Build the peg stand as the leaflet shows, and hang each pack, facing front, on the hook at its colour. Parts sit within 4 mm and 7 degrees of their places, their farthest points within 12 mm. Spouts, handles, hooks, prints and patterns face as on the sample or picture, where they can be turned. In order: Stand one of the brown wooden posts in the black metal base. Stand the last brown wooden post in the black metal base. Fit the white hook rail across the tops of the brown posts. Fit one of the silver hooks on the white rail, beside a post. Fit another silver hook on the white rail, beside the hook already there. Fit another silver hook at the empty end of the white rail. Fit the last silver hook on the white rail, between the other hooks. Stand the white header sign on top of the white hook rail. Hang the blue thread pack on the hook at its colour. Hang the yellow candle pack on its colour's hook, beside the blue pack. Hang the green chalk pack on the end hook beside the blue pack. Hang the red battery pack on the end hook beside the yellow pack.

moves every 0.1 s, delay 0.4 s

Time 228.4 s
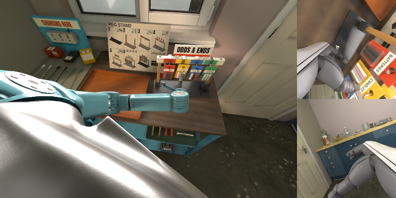C556 R626625192545534583589475462096t515488623i521606624m504606625e528579137 L544614359537494593505400491040t515491625i515416626m506457574e461598313 E538555

L501499504t500495500i500504500m500500497
L501500502t500501500i500499500m500500501
Lt500496500i500504500m500500499
Lt500501500i500500499m500500502
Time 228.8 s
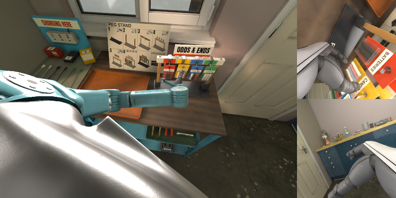C556 R626625192545534583589475462096t515488623i521606624m504606625e528579137 L545613365537494593503400492040t515491625i515416626m506457574e461596315 E538555

Lt500499500i500502500
Lt500496500i500505500
Lt500496500
Lt500496500i500505500
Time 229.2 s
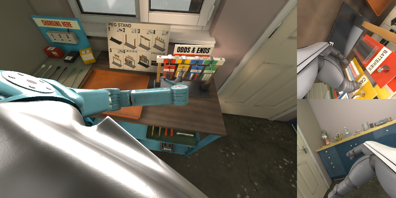C556 R626625192545534583589475462096t515488623i521606624m504606625e528579137 L545613366537493593503400492037t515489625i515417626m506457574e462596316 E538555

Lt500500499i500502500
Lt501496499i501505499m500500498
Lt501495499i501506499m500500497
Lt500494500m500500497
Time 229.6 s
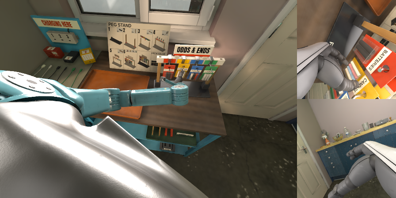C556 R626625192545534583589475462096t515488623i521606624m504606625e528579137 L545613366537493593503400492032t515486625i515422626m506457575e462596316 E538555

Lm500500497
Lm500500497
Lm500500497
Lm500500497
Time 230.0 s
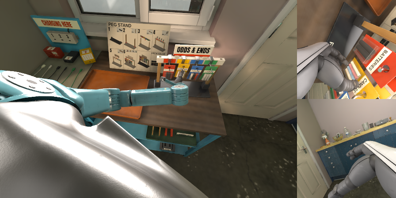C556 R626625192545534583589475462096t515488623i521606624m504606625e528579137 L545613366537494593503400492031t515486624i515423625m506457573e462596316 E538555

hold
hold
L501499499500500497500
L501499498500500495500
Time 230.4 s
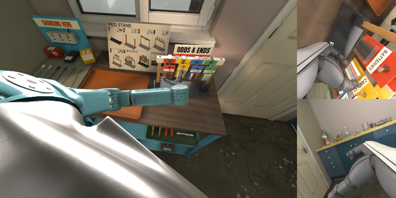C556 R626625192545534583589475462096t515488623i521606624m504606625e528579137 L545613366537494593503400492030t515485624i515423625m506457568e462596316 E538555

L500500495500500496500
L499501494
L499502495
L500502497
L500502499
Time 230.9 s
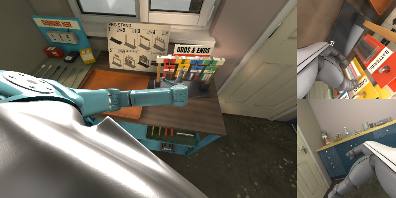C556 R626625192545534583589475462096t515488623i521606624m504606625e528579137 L545613366537492593499400492030t515485624i515423625m506457567e461596316 E538555

hold
hold
hold
Lt500497500i500503500
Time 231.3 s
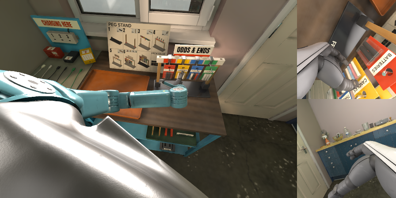C556 R626625192545534583589475462096t515488623i521606624m504606625e528579137 L545613364537492593498400492030t515485624i515423625m506457567e461597315 E538555

Lt501500500i500500501
Lt500501500i500499500
Lt500502500i500498500
Lt500502500i500498499
Lt500503500i500497500
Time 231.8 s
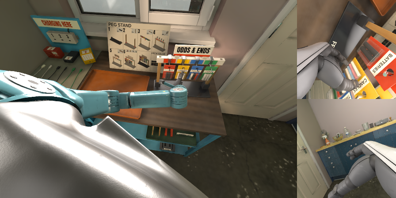C556 R626625192545534583589475462096t515488623i521606624m504606625e528579137 L545614364537492593498400492030t515485624i515423625m506457567e461597315 E538555

Lt500503500i500496500m500500502
Lm500500504
Lm500500505
Lm500500504
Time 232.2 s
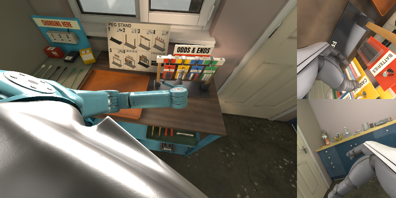C556 R626625192545534583589475462096t515488623i521606624m504606625e528579137 L545614364537492593498400492033t515487624i515421625m506457567e461597315 E538555

Lm500500503
hold
hold
L499500495
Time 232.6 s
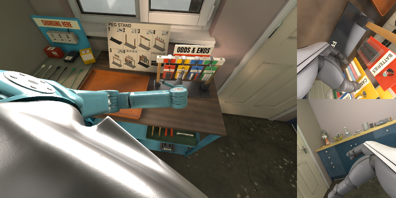C556 R626625192545534583589475462096t515488623i521606624m504606625e528579137 L545614364537492593498400492038t515490624i515417625m506457571e461597315 E538555

L497500489
L495499484
L493496481
L491491477
L489486473
